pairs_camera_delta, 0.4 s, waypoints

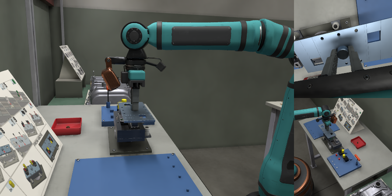R -41 25 776, -3 97 22, 19 23 -96, 25. Camera 1241, 3 -97 -23

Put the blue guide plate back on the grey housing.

position x=-28 y=-13 z=+74 rotation rx=+0.4 ry=+0.0 rz=+0.0 grip=-25
